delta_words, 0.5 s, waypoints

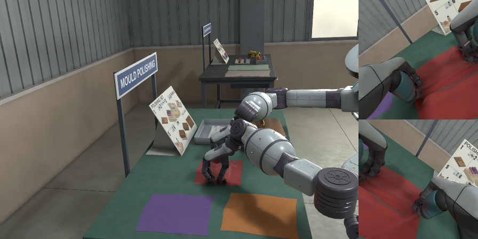R 157 713 1535, 0 100 1, -98 0 20, 0, tips 19 53 153, 33 58 153, 6 60 154. L 116 713 1346, 0 100 1, 98 1 -21, 6, tips 22 -46 152, 30 -74 154, 5 -70 154. Base. Camera 733, -2 31 95, 100 6 0

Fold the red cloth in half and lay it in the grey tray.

R down 3 tipaway 0 open 1t505523491i496487494m500492496 L right 1 down 2 near 1 tipaway 0 open 13t500508501i500501501m501495501 B500500500
